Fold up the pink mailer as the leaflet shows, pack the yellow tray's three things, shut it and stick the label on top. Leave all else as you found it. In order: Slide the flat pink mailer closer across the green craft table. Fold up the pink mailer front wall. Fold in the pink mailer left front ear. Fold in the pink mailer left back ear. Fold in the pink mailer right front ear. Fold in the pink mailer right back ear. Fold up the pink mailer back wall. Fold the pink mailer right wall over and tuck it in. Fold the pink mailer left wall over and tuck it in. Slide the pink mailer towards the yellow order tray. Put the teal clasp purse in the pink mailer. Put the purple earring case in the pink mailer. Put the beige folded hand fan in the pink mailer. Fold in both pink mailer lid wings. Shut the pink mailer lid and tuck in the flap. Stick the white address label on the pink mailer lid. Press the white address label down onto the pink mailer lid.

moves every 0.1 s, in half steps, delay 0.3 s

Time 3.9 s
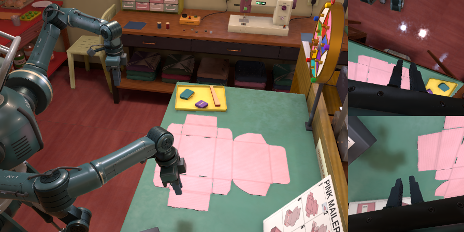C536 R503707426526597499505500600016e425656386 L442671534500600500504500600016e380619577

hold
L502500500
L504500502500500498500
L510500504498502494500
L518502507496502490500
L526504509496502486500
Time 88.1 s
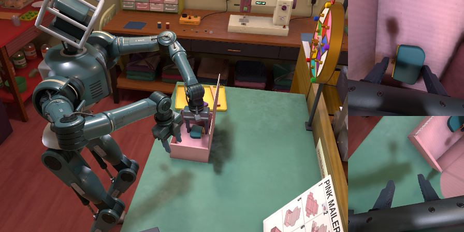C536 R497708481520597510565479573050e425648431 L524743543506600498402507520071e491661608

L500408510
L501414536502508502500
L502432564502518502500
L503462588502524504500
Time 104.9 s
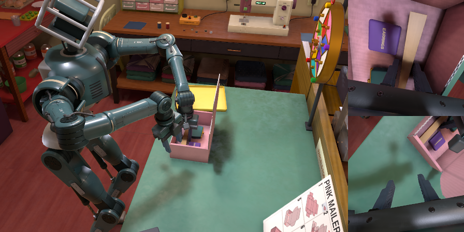C536 R497707481518598512569479569050e426648431 L510740531500600500402500520031e490659598

R526452511518530513500e519480519 L513400526494498502500
R528452511518530511500 L521404539488500504500
R530454511518532511500 L528412553482500505500e490468580
R534456509518532513500 L530420565480500505519e487474590
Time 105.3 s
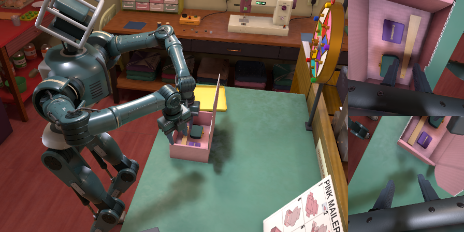C536 R502699483513597520583479551050e429647433 L511723533500600498402500519031e489652602

R542466505518530513500 L532426571480500505500
R550478501518530513500 L532430573480500505500
R554490494518530513500 L534432573480500505500
R556498490518532511500 L538434573478500505500
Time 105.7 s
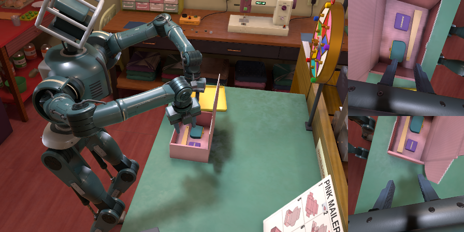C536 R510689485509594532596483524050e436643439 L517702547497599483402500520045e486644623

R554506488518532511500 L550442571478500505500
R552510488518532511500 L566456564480500507500
R544510491518530513500 L583484548480500507500
R532506493514526512500 L591504531480500505500
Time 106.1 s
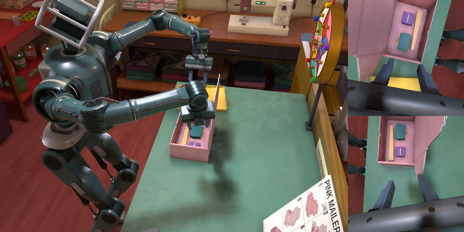C536 R522688484508590543600491499050e444646445 L526688563494594467402501520050e482646638

R516502496508516506500 L579512522480500503500
L556510514482500503500
R498500500 L528506507
hold
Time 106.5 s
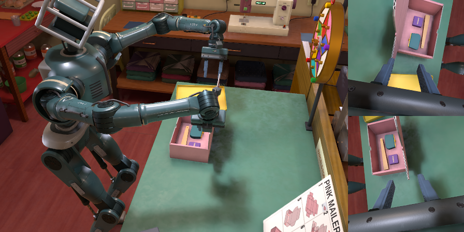C536 R529689482510586550598500480050e448649449 L544687571490588453402500520050e486652634

L500500498
hold
hold
R504542508500500502476 L504542486500500502476
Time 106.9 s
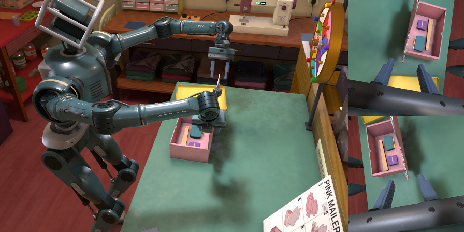C536 R529690482510586550598500480050e448649448 L548688572490586450402500520050e487653632

R506580514500500504460 L505580474500500504460
R508588514500500504460 L503586474500500504460
R504562510500500502463 L500562486500500502461e502518498
R498532506 L496532496e502508500
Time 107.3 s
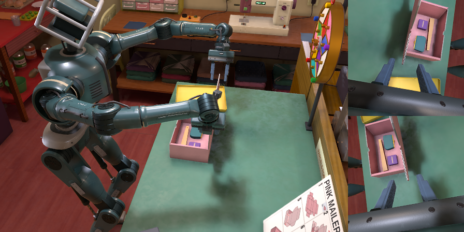C536 R529695483509586550598501480041e449650448 L548693570489586450402499520043e487655631

hold
L500502500
R500500500500504498500 L498500500500498500500
R492500502500518498500e479484479 L490500502500484498500
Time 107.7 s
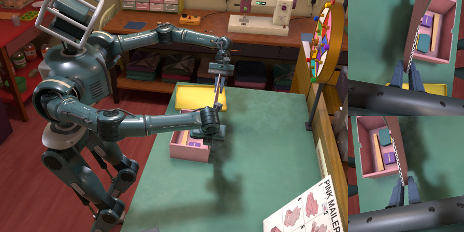C536 R529707485508586551598503480003e450657448 L548704567488586450402497520003e488660630

R486500504500532496500 L482500503500470496500
R480500507500538496500 L478502503500464496500
R480500509500538496500 L478502501500462496500
R480500509500538496500 L478502499500460496500
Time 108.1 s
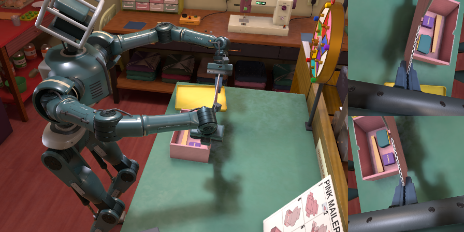C536 R528707486515586549595501468002e446654444 L546704568495586449400499509002e486659637

R482500511502538496500 L478502497500460498500
R482502511502538496500 L480502497500462498500
R484502512502540496500 L480502495500462498500
R484502512502540496500 L480502495498462498500e484472514
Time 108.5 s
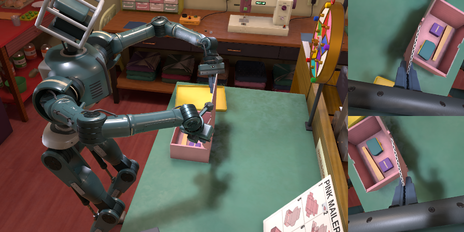C536 R523707488531585542582498443002e437650437 L541705568513585449402502479002e480656647

R484502514502538498500 L480502493498462498500
R486502514502538498500e492482502 L480502491498462498500
R486502516502540498500e496494500 L482502491498462498500
R488504516502540496500e502496504 L482502489498462496500
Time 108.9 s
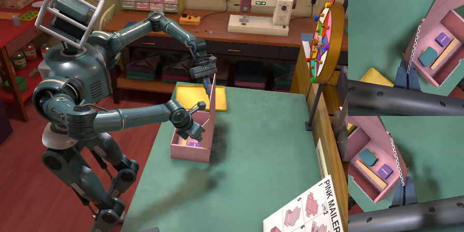C536 R520707490545584531562496422002e432643436 L537705566529583453412504453002e477651652

R491504518502538496500e508496508 L484502488498460496500
R491504518502538498500e514496512 L486502486498460498500
R493504518502538498500 L486502484498462498500
R495504518502538496500 L488504484496462496500
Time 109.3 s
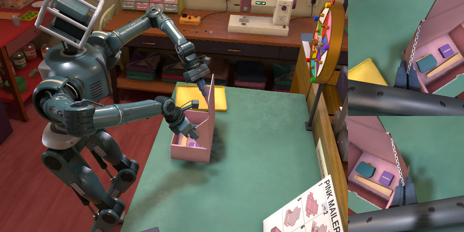C536 R517707494555581518537495407002e432642437 L533705564544581462430504429002e476646650

R495504518502538496500 L488502484496462496500
R495504520504538496500 L489502482496462496500
R497504520504538496500 L489504482496464496500
R497506520504538494500 L489504482496464496500e517488451
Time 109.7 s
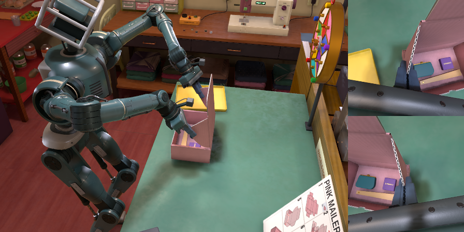C536 R516708498561579503509497400002e437640442 L530706561555579473453503412002e478643644

R497508518504536492500 L489506482494464492500e516490449
R493510518502532486500 L487508482492466486500e519500451
R490516516501528480500 L486512486491472480500e517504455
R486522512497520474500 L482520493491482474500e517516463
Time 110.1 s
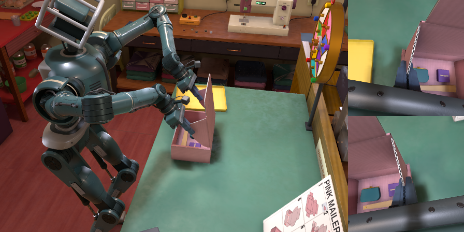C536 R515709502564576489483500401002e442639447 L528707558562577485476500403002e481642638

R482528509493508468500 L482524499493492468500e517526473
R482530503489500466500 L480528503495500464500e517532477
R482532501487494466500 L482530505497506464500e515536480
R484532496483490468500e525534521 L484530506501512466500e515536482
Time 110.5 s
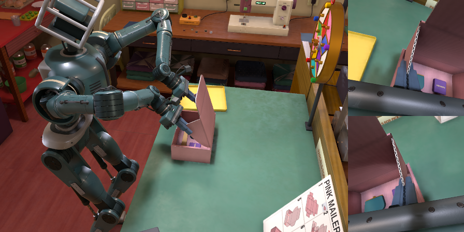C536 R513712505573564478466506406002e449641454 L525710556576564492493495400002e484643629

R488528496481488473500e527518533 L486528508503514468500e509506462
R492516496488492484500e519502529 L492516504501510480500e501484460
R498506498 L496506500502504494500
R502502500496498500500
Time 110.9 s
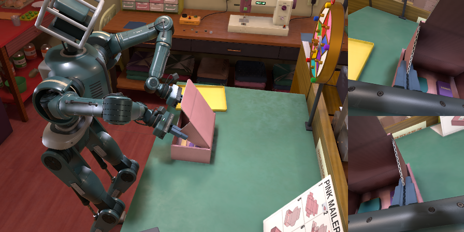C536 R509718505590538478474506404002e456648459 L522717558591538485486496401002e488649623

R502502500
hold
L498502498500500502515
hold
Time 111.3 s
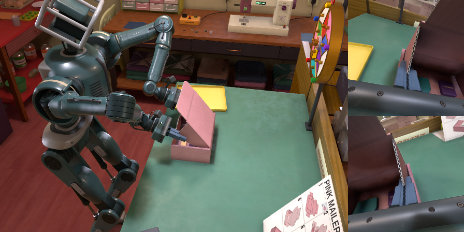C536 R509719504591536479476505403002e456648460 L522717558592535484484497401002e488648620

hold
hold
hold
hold
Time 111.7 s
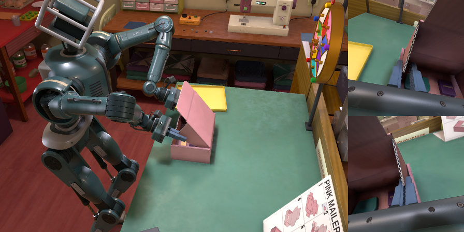C536 R509719504591536479476505403002e456648460 L521717557592536484484497401017e488648620

L494500502
L460492503506502510500
L432486508513504520500e488464506
L453484531519512519500e477458547
L494486554522522513500e465474603
L518486567524526511500e450494636
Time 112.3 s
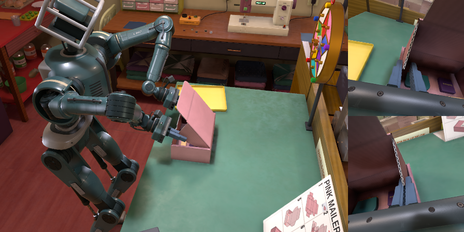C536 R509719504591536480476505403002e456648460 L518717558591539484484498401017e487647620

R500500500498502500500 L522480565526528511500e438506634
L522468557526528511500e428504624
L523456549524528509540e425500602
R502500500 L523446537524526509540e434494574
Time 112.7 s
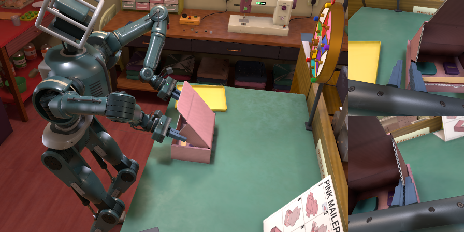C536 R509719504591536480477504403002e456648460 L514714568583552479470511405017e480641639

L525438527526526509540e449494550
L522432513526528511536e467492527
L520430503526528511500e484490508
L520430491526528511500e502488492
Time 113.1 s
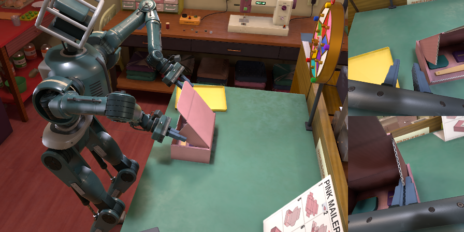C536 R509719504591536479476504403002e456648460 L518704578574562474450524417032e465642661

L517432481526528511500e511476476
L513434472526528511500
L509436464526528509500
L503454450524528509500
